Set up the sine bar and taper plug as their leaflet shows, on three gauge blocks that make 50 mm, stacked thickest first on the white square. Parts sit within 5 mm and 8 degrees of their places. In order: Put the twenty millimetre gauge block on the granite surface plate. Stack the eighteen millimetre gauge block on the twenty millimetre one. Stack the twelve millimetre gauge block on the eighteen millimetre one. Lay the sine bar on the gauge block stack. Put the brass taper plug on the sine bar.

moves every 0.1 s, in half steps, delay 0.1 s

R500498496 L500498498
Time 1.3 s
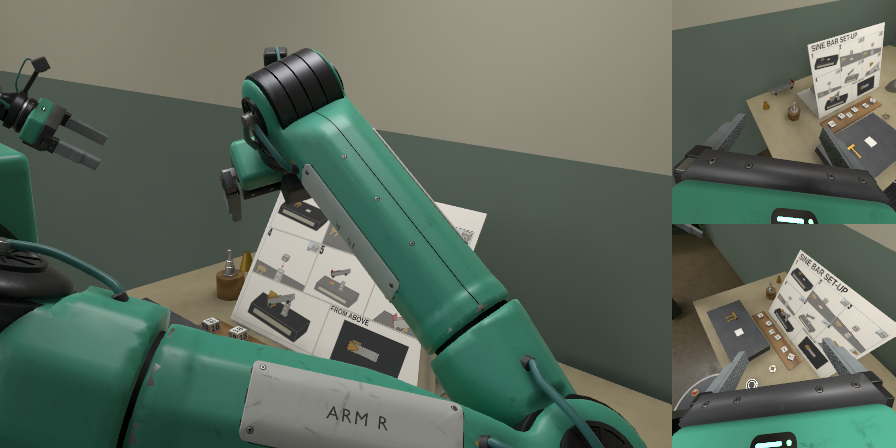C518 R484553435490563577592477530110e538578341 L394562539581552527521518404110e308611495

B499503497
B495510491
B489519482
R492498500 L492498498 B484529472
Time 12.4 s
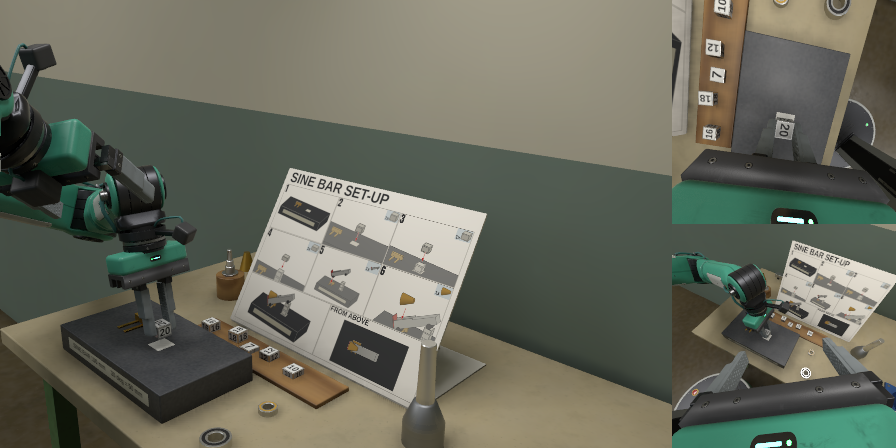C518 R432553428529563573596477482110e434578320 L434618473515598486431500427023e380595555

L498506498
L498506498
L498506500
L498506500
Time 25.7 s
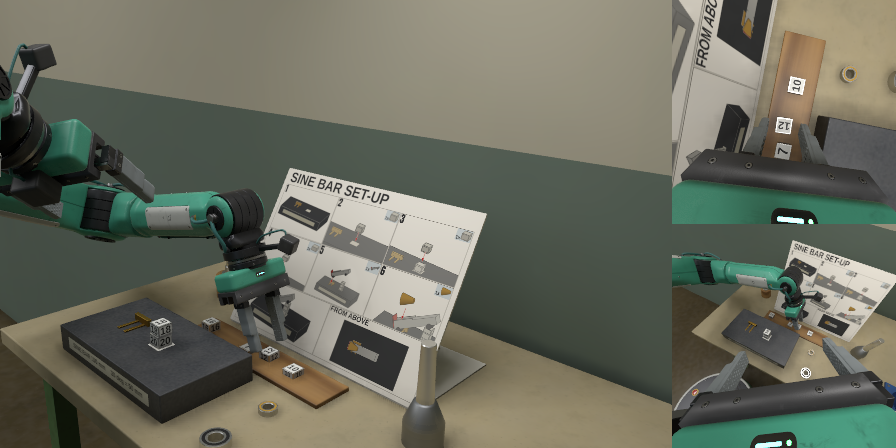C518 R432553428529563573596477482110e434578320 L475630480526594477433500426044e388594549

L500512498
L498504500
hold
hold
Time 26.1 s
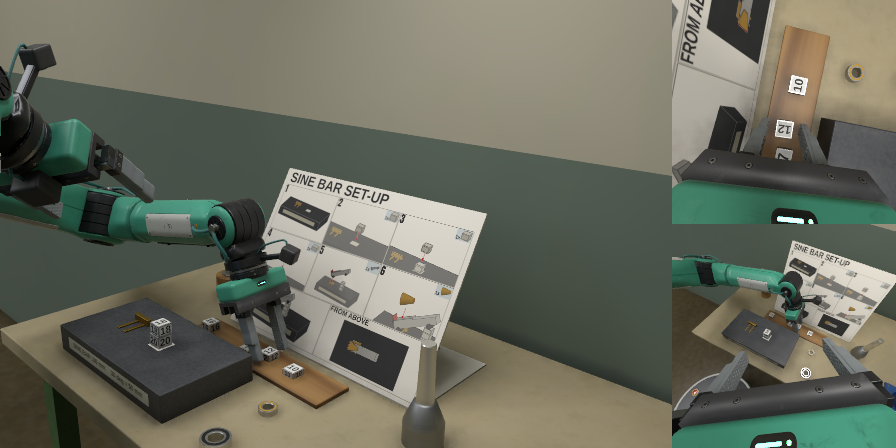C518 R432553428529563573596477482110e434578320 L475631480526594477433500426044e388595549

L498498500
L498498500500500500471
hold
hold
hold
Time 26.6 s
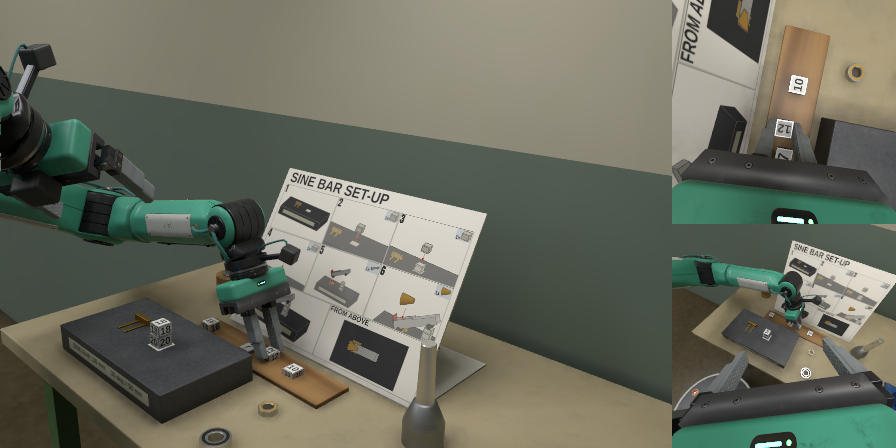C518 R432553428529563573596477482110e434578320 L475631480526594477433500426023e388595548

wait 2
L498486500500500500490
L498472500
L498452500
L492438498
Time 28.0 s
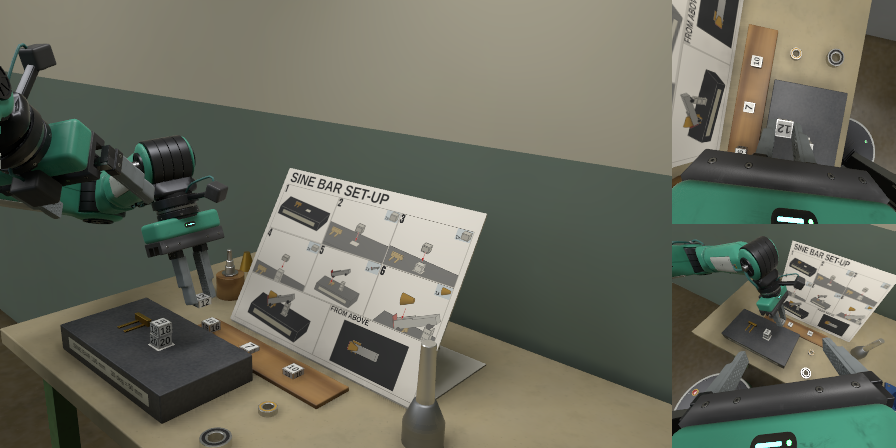C518 R432553428529563573596477482110e434578320 L443604474526594477431501427023e382587559

L434510490
L454522493
L474524497
L488518498
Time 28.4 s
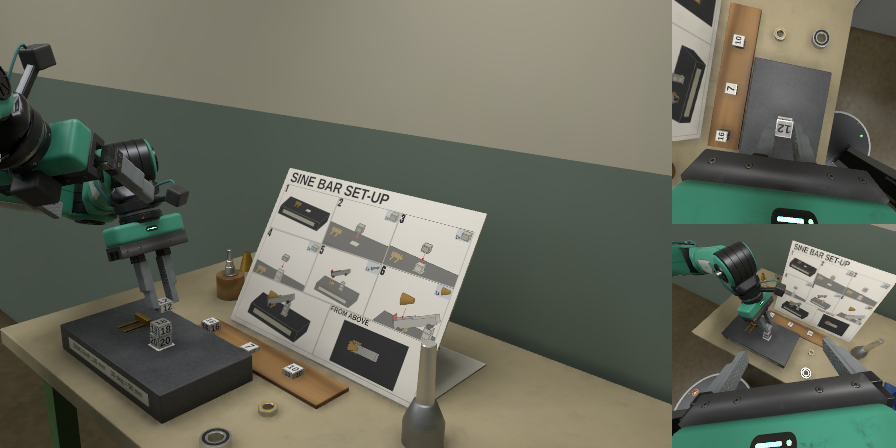C518 R432553428529563573596477482110e434578320 L435609473525594477431500427023e377589561

L494510498
hold
hold
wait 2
L498502500
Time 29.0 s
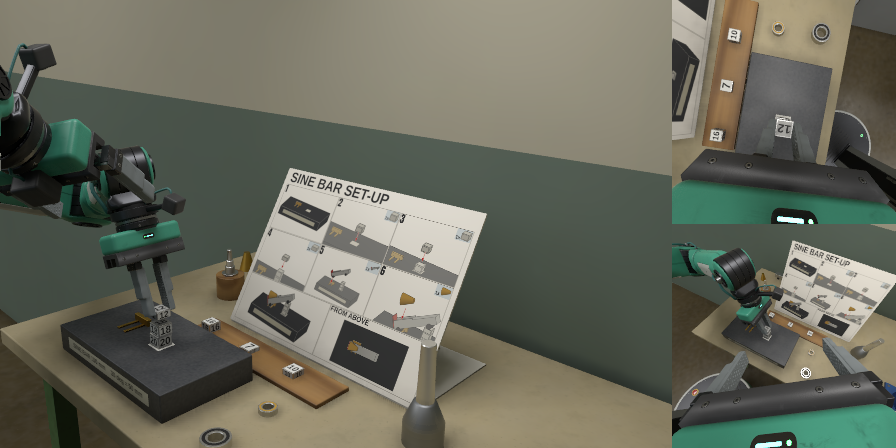C518 R432553428529563573596477482110e434578320 L435610472525594476431500427023e377590561

L498504500
L498506500500502500500
L498506500
L498508500
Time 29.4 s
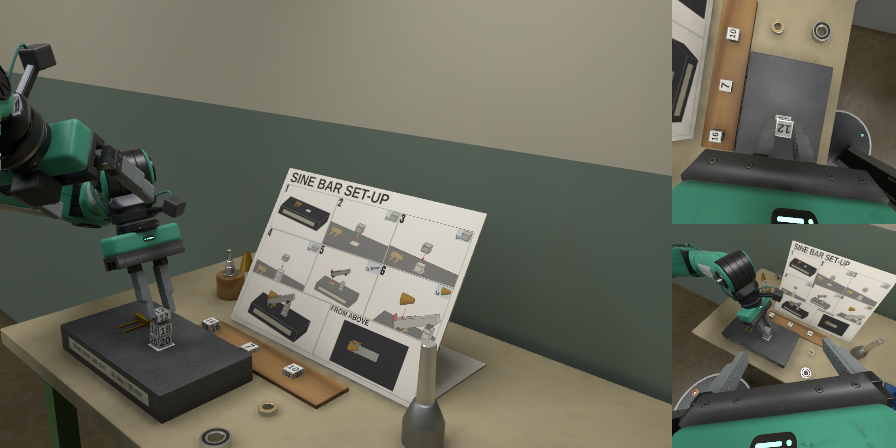C518 R432553428529563573596477482110e434578320 L435611473525594476431500428023e376590561

L498506500
L498506500
L498504500
L498498500
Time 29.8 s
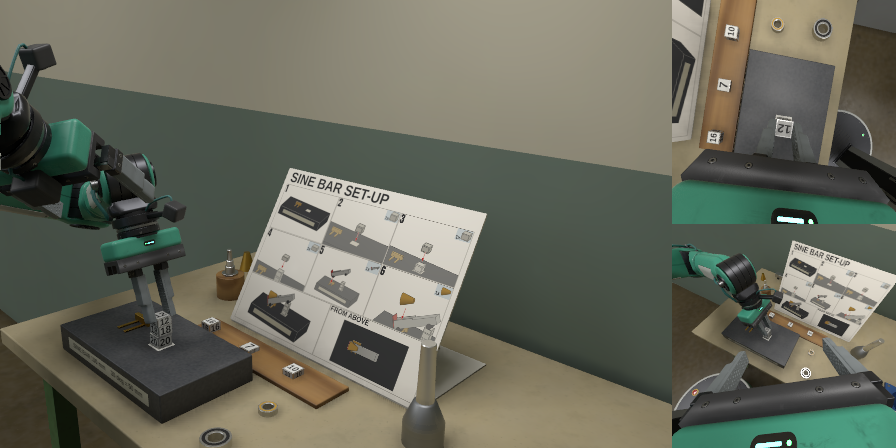C518 R432553428529563573596477482110e434578320 L435612473525594476431500428023e376591561

hold
hold
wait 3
L498498500500500500521
hold
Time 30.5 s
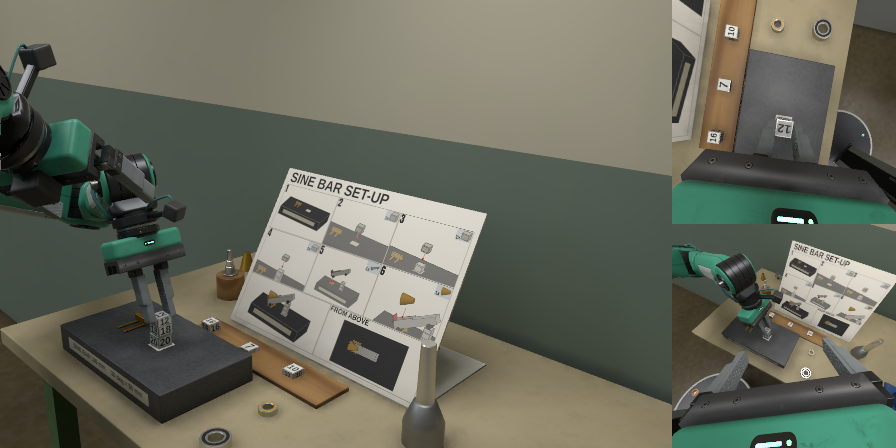C518 R432553428529563573596477482110e434578320 L435612473525594476431500428034e376591561

hold
hold
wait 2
L496484502500500500540
L494466504500500500540
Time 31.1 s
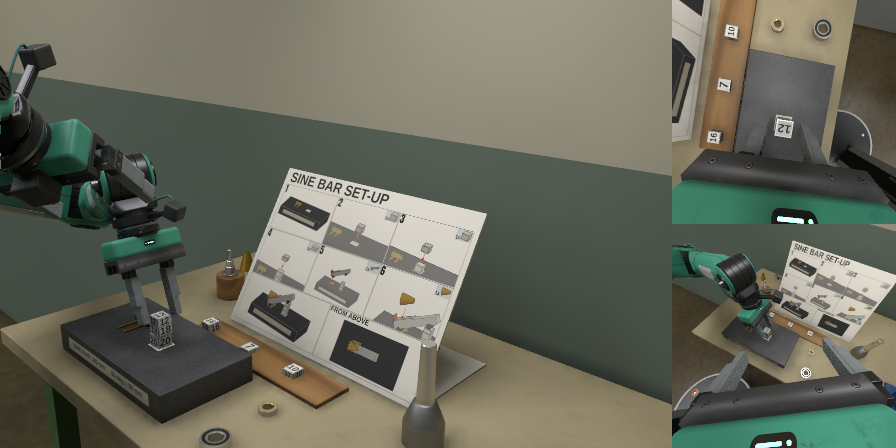C518 R432553428529563573596477482110e434578320 L435612473525594476431500428055e376590561

L494444506500500500531
L496432516
L503428544
L512434576
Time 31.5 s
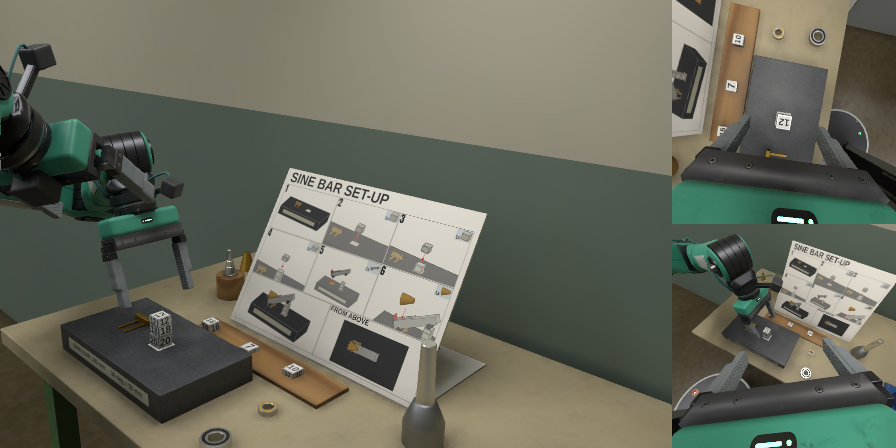C518 R432553428529563573596477482110e434578320 L434600475525594476431500428096e377584564

L519448597
L525462605
L529474607502498500500
L533484607
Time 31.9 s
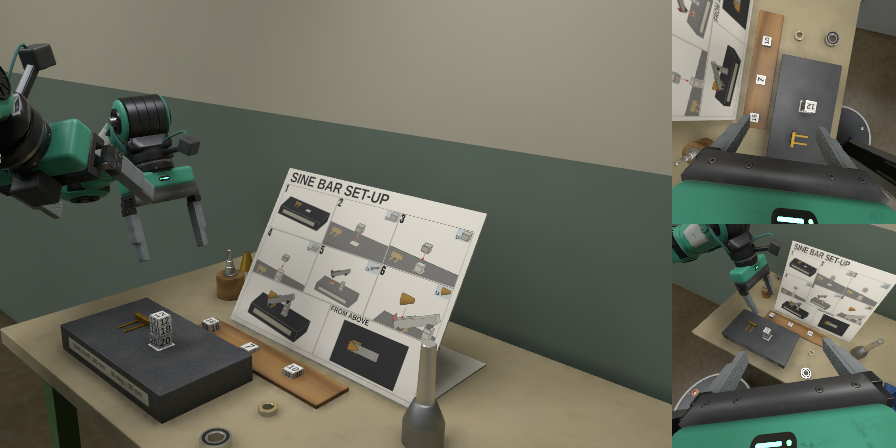C518 R432553428529563573596477482110e434578320 L439590496525594476431500428096e367577572

L535494607
L539500605
L541506603
L543512603
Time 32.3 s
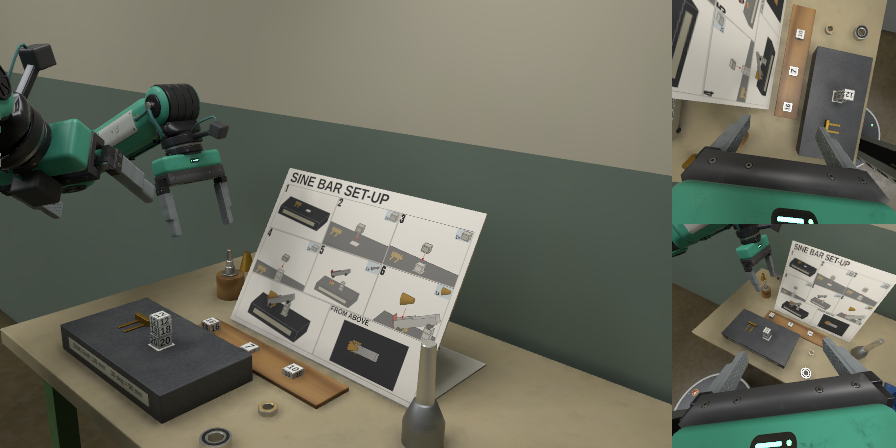C518 R432553428529563573596477482110e434578320 L446590519524594477431500428096e359575576

L547518601
L551524597
L555530592
L558536588
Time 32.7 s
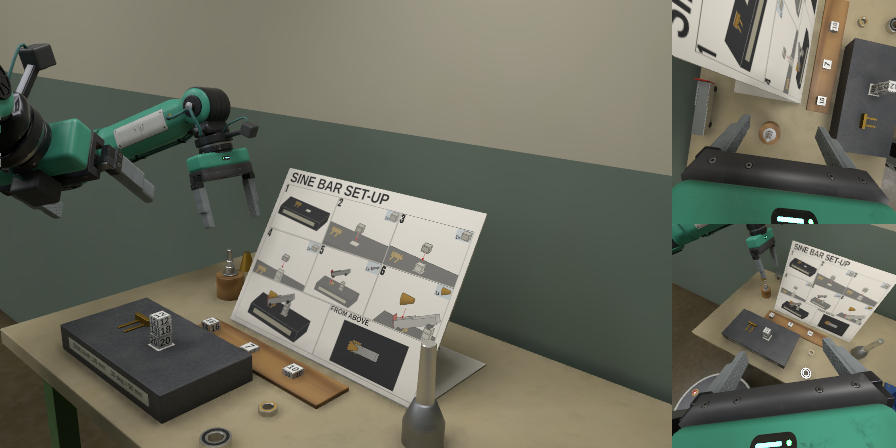C518 R432553428529563572596477482110e434578320 L456594540524594476431499428096e359575576

L562540584
L564544578
L560546570
L554546560
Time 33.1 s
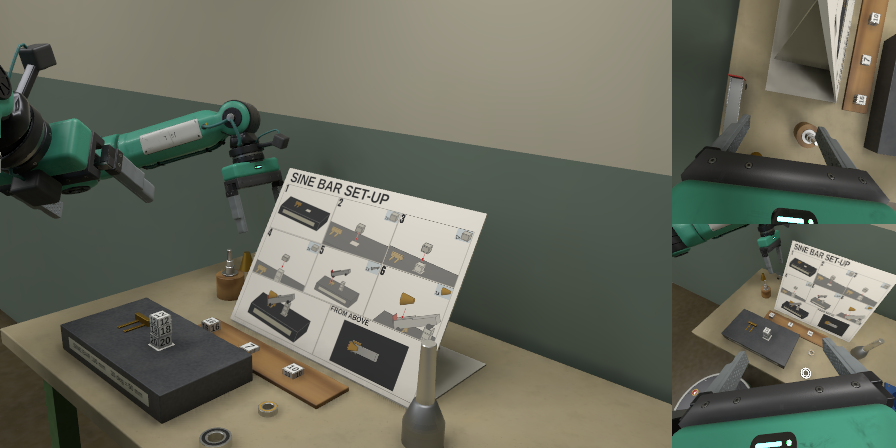C518 R432553429529563572596477482110e434578320 L471605560524594476431499428096e367576572

L547542547502498498500
L537536535
L525530523
L514522510
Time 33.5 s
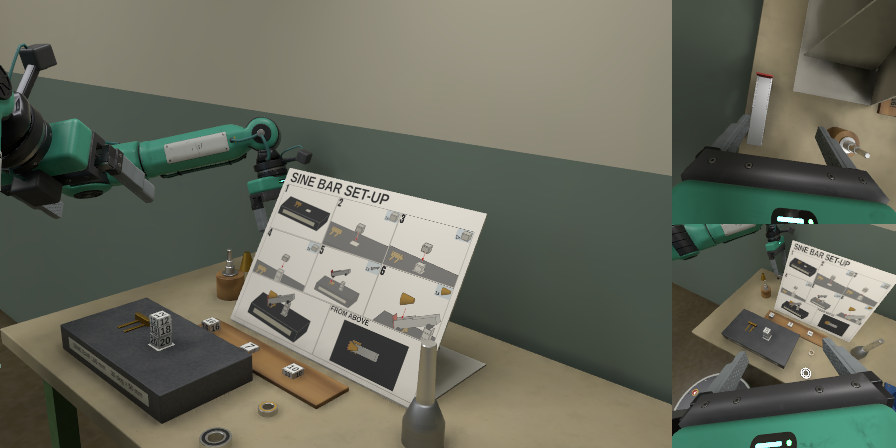C518 R432553429529563572596477482110e434578320 L479613569524594476431499427096e374577568

L504512502
hold
hold
L500496498
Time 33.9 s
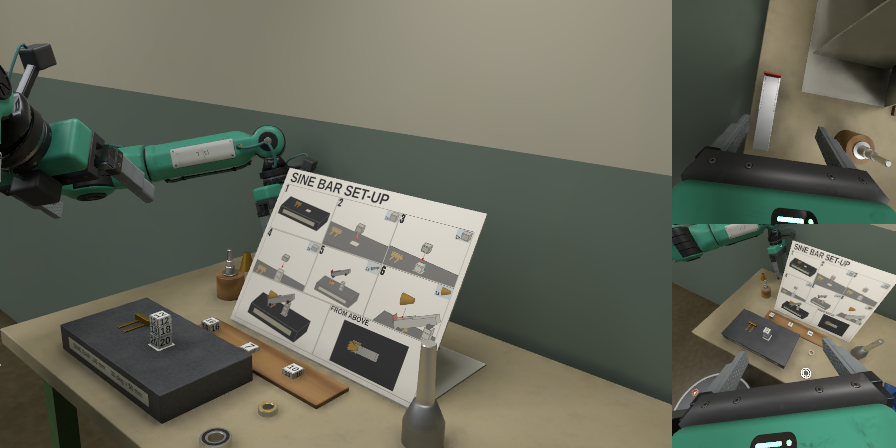C518 R432553429529563572596477482110e434578320 L479615569525594477431500427096e374577568

hold
L500498498
L502510496
L506522496
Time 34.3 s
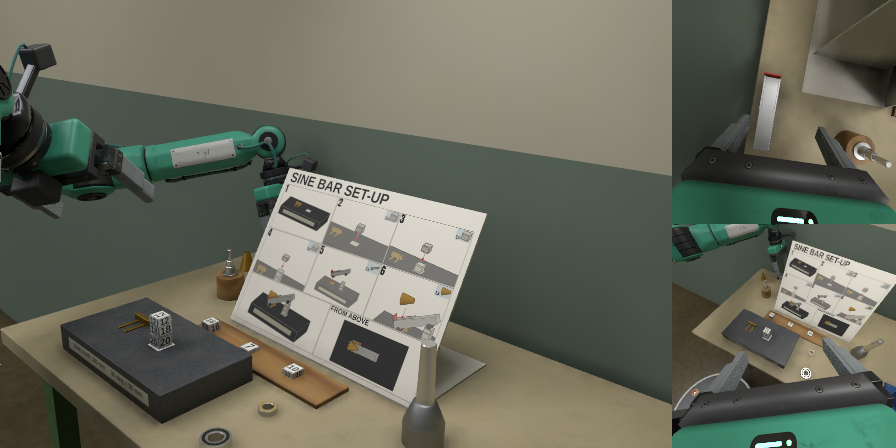C518 R432553428529563572596477482110e434578320 L480616569525594477431500427096e375577567

L510540494500502498500
L512552494
L510554494
L508542494
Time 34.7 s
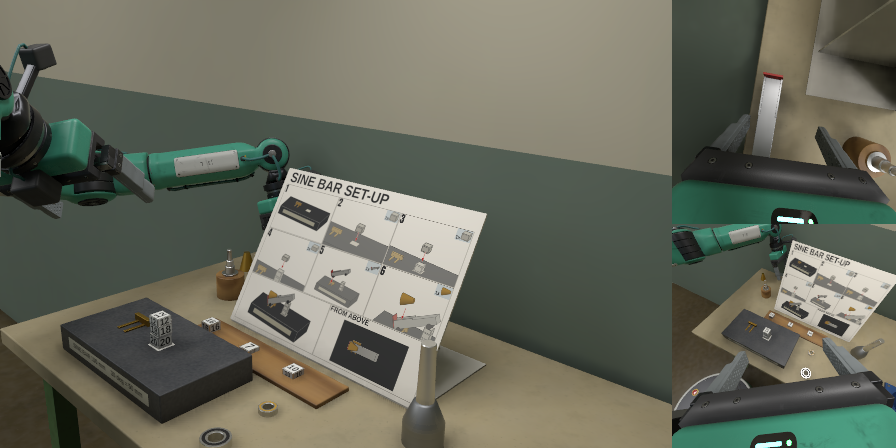C518 R432553429529563572596477482110e434578320 L483626568525594476431500428096e377581565

L502528496
L500516496
L498506498
hold
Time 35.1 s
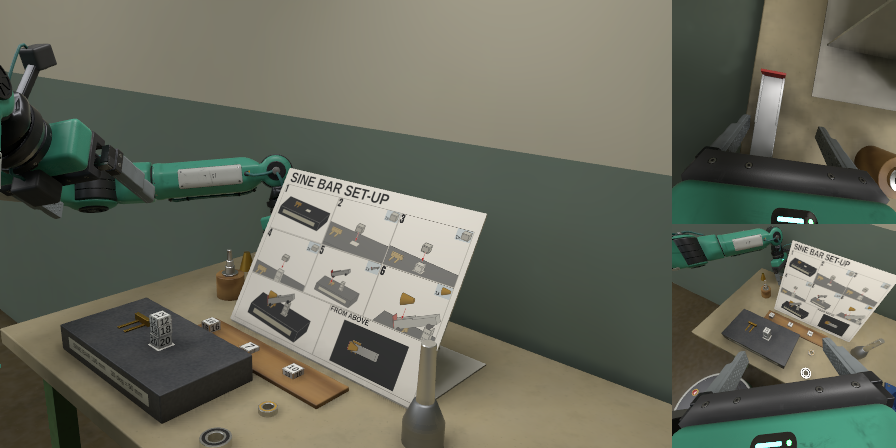C518 R432553428529563572596477482110e434578320 L483631568525594476431500428096e377583564

hold
hold
L498496498500500500460
L498496498500500500460
L498498498500500500460
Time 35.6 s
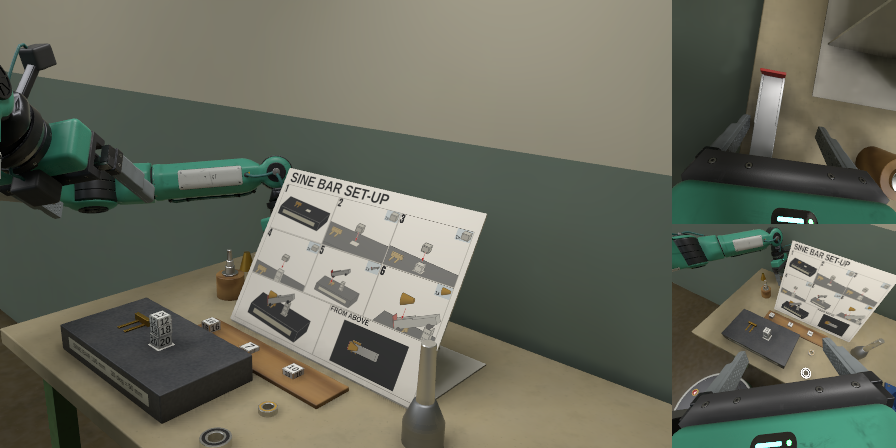C518 R432553428529563572596477482110e434578320 L483631568525594476431500428079e377583564

L498498498500500500460
L498498498500500500467
hold
hold
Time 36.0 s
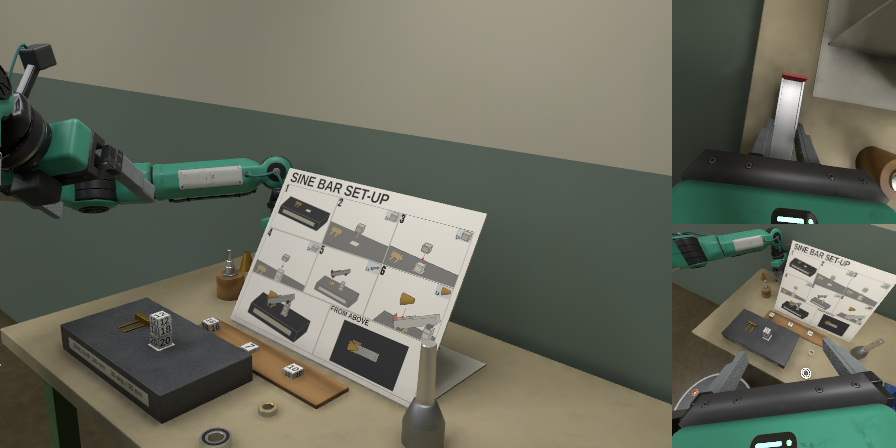C518 R432553428529563572596477482110e434578320 L483631568525594476431500428030e378583564

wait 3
L498484498
L496470498
L490446498500502500500
L480430495500508500500
L466418495502520500500
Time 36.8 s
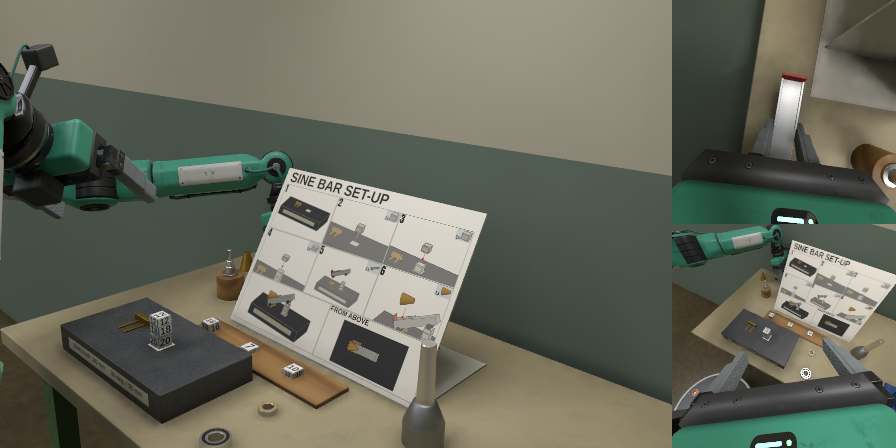C518 R432553429529563572596477482110e434578320 L482625568524594476430500429030e376580566

L456418495504532502500
L452426497506538504500
L452434495506538504500
L452440493506538502500
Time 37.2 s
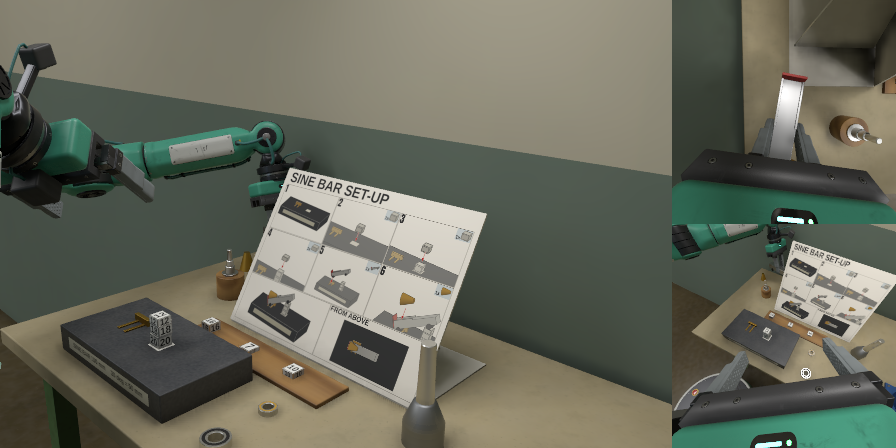C518 R432553429529563572596477482110e434578320 L472609567515596475414500449030e373574570

L452442489506540502500
L452446483506540502500
L455450479506540502500
L455458475506538500500
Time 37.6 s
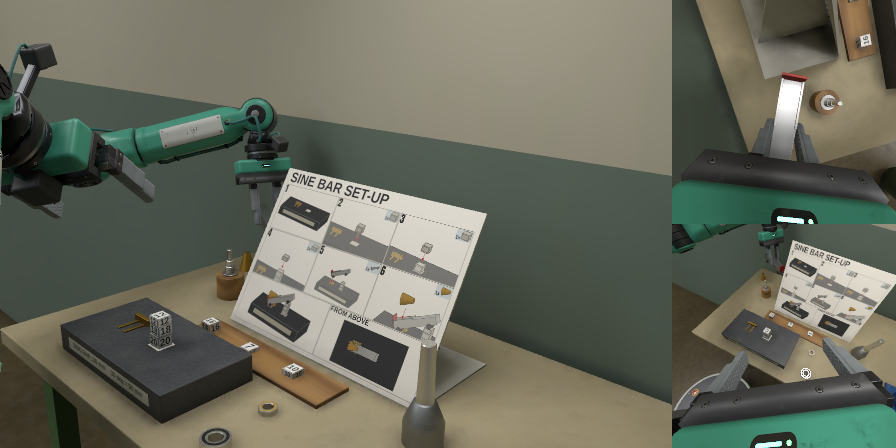C518 R432553429529563572596477482110e434578320 L464600565507597476404500472030e369570573

L455464471506538500500
L457468467506540500500e488482510
L459470467506540500500e490476510
L461474463506540500500e486468512
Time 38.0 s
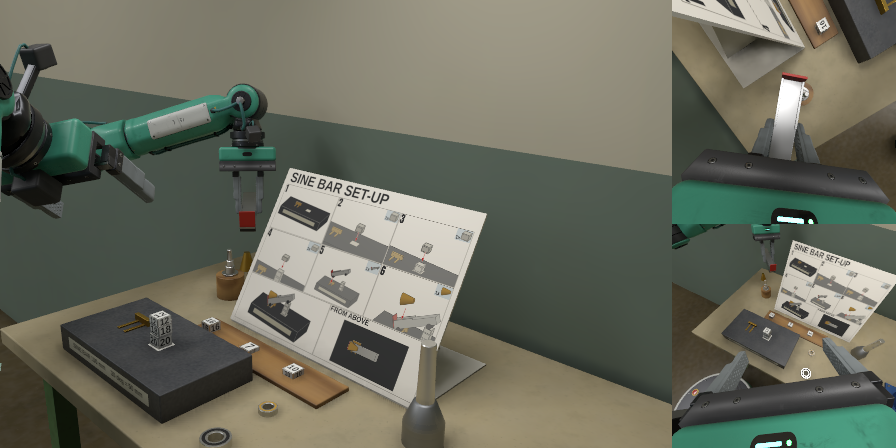C518 R432553429529563572596477482110e434578320 L455594558500598480400501504030e365567575

L461480461506540500500e488472510
L463482461506538500500e488478508
L465482461504538498500e492480506
L467484461504540498500e490484506
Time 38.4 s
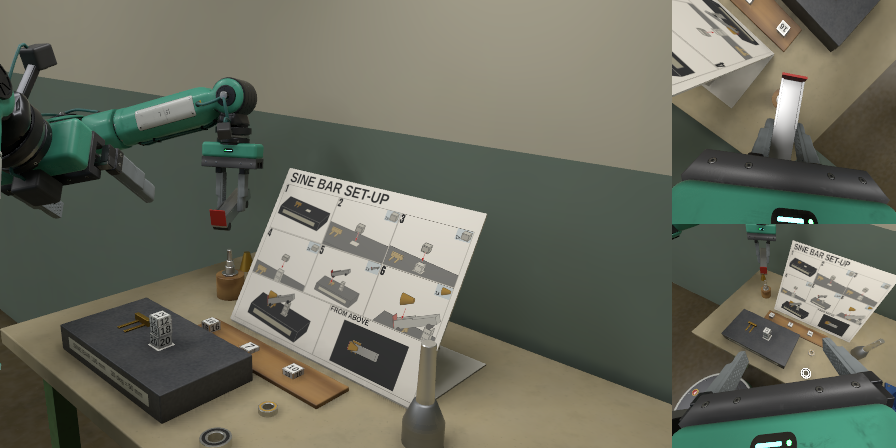C518 R432553429529563572596477482110e434578320 L448592551496599485404500528030e361561578

L467486459506540498500e498488502
L469488457506538498500e502492500
L471486457506538496500e498486502
L473486457504538496500e498482502
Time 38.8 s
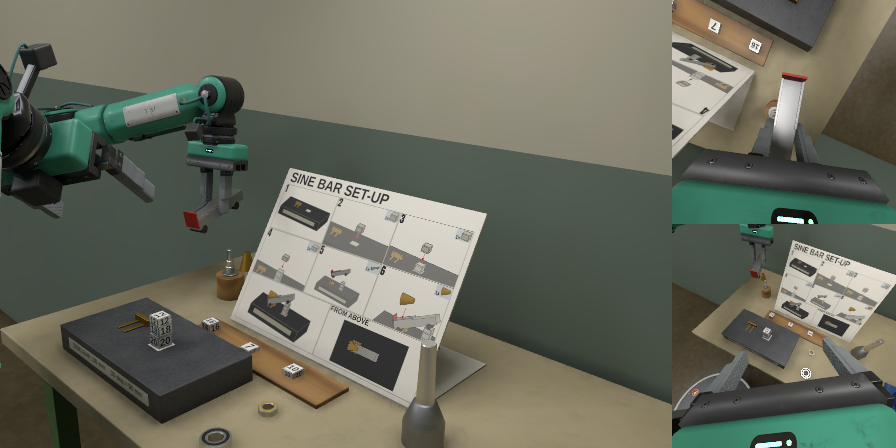C518 R432553429529563572596477482110e434578320 L442590543494599490416500555030e360559579

L475486457504540496500e502484500
L475486455504540496500e506490498
L477488453504538494500
L479486453504538494500
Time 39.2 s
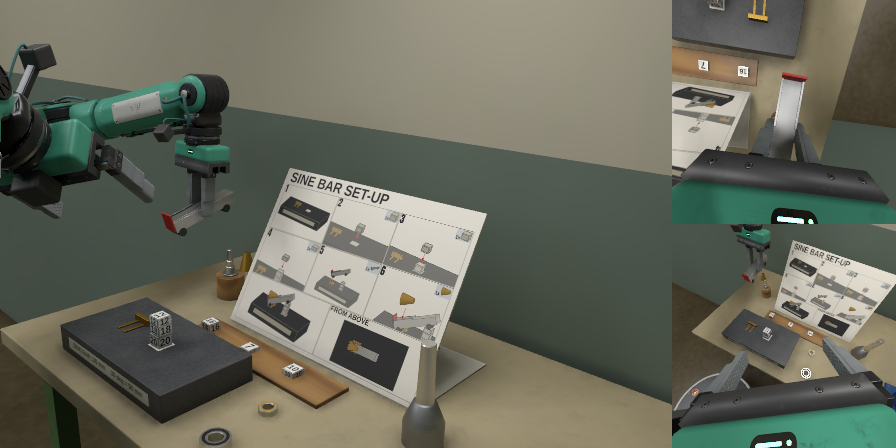C518 R432553429529563572596477482110e434578320 L436589533495600496438500578030e360557579

L481486453504538494500
L481484453502538494500
L483486452502538494500
L483486452502538494500
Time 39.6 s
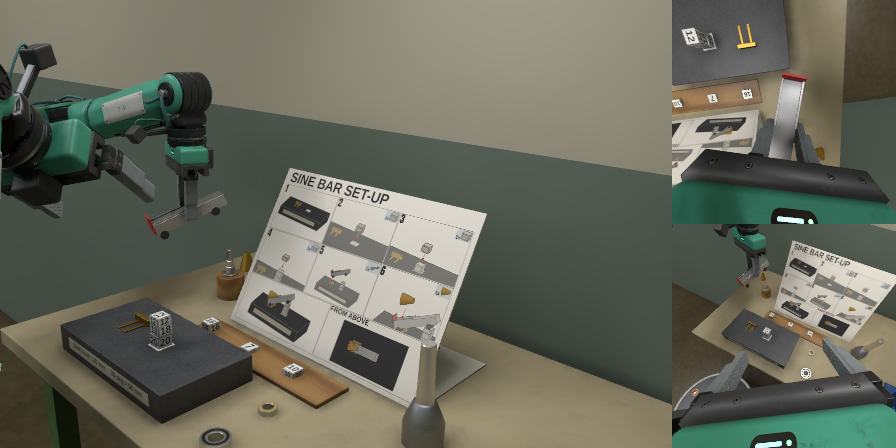C518 R432553429529563572596477482110e434578320 L433587525499600499459501591030e362556578

L485486450502538494500
L485484450502540494500
L487484448502540494500
L488484446500538494500
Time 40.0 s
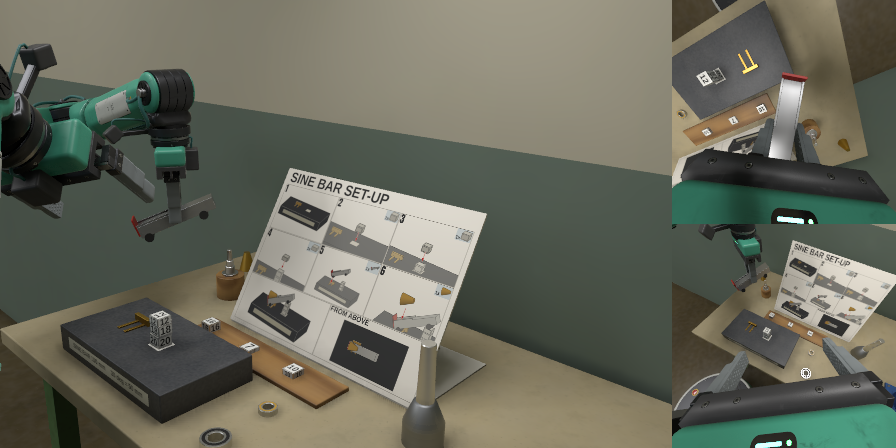C518 R432553429529563572596477482110e434578320 L431585514503600501487500599030e366556576

L490486444498538494500
L490488444498538494500
L488490442500538494500
Re498502500 L488496442500538494500e528498483
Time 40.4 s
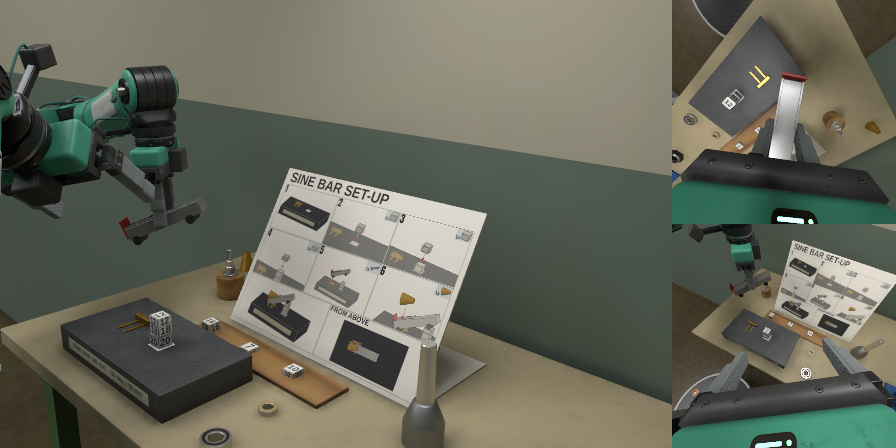C518 R432553429529563572596477482110e434578320 L429584501508600499519500598030e371556573

L488502440498538494500e526500485
L490512440496538494500
L488524442496538494500
L489538448496538494500
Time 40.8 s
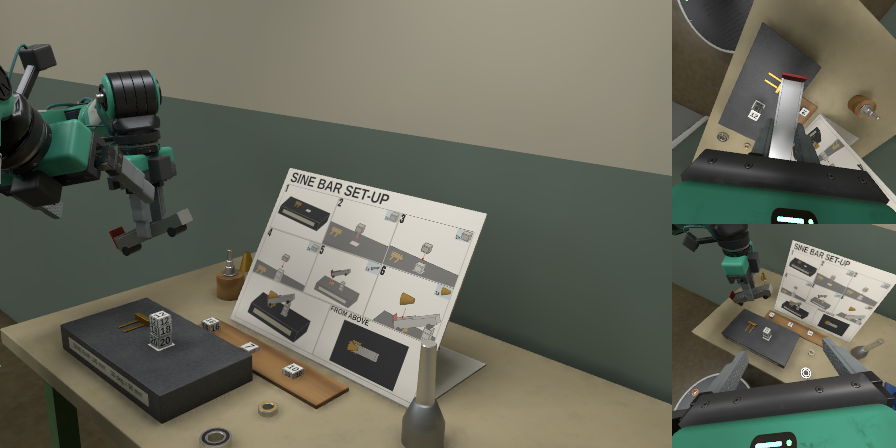C518 R432553428529563572596477482110e434578320 L428587490511599495542500591030e377558570

L491550456496538494500
L493556468496534494500
L493556480498528496500
L494550490498518498500
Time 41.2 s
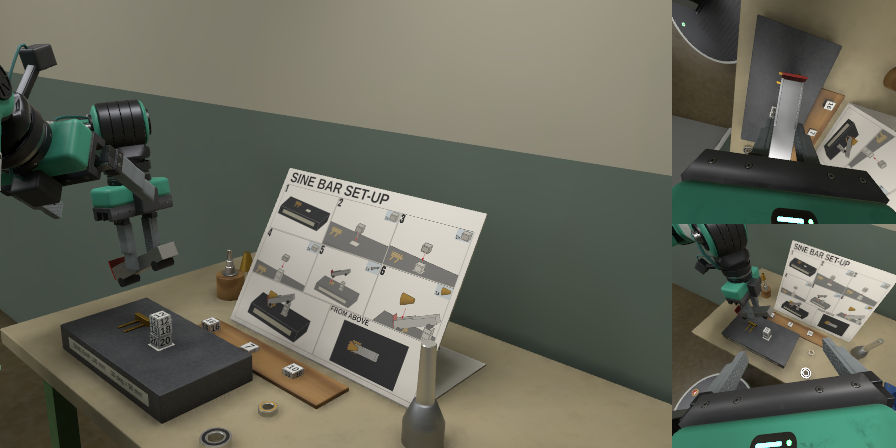C518 R432553428529563573596477482110e434578320 L426598482513599489565500576030e378566568

L496544494
L496532496500502500500
L496518498
L498504500
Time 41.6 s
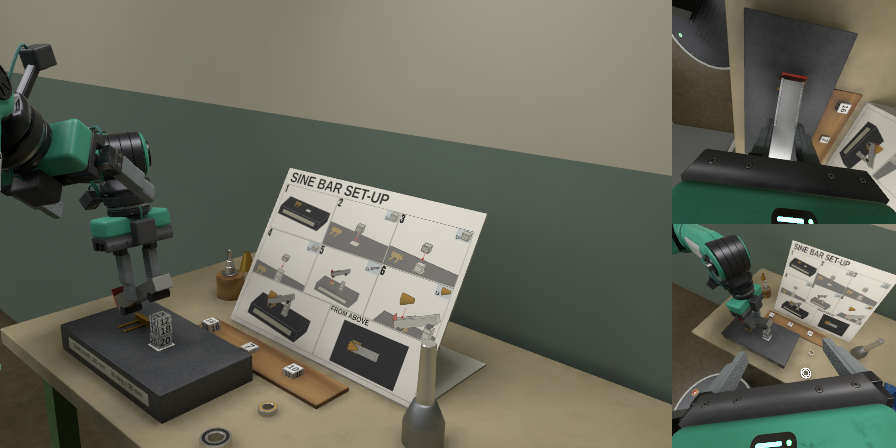C518 R432553428529563572596477482110e434578320 L426608480512599488569500572030e377570568

hold
L498494500
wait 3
L498496500
L498500500
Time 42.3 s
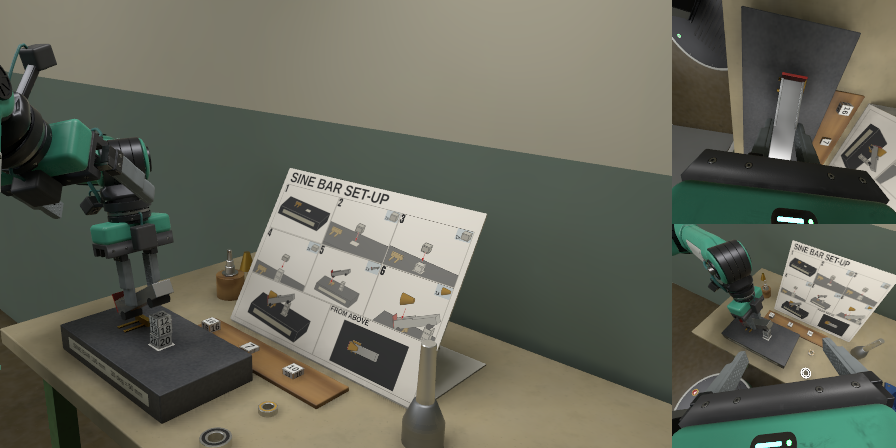C518 R432553428529563573596477482110e434578320 L426609481512599488569500572030e376570568

L496502498500500498500
L496502498
L496504500
L496504500
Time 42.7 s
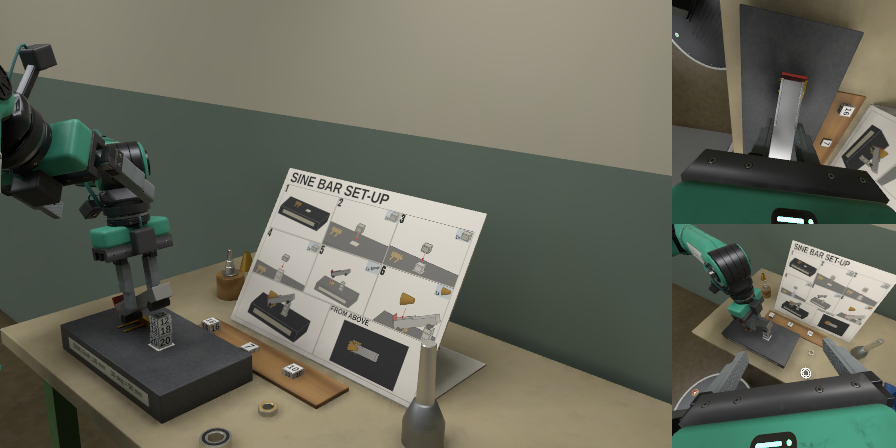C518 R432553428529563573596477482110e434578320 L426611481513598488569499572030e376571568

L498504498
L498502498
L498502500
L498500500
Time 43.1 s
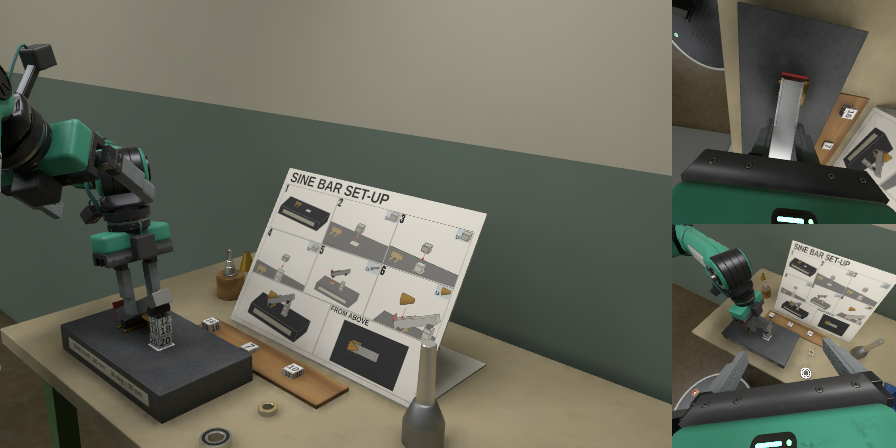C518 R432553428529563573596477482110e434578320 L426613480513598488569500572030e376572568

L498500500
L498500500
L498502500
L498494500500500500500
hold
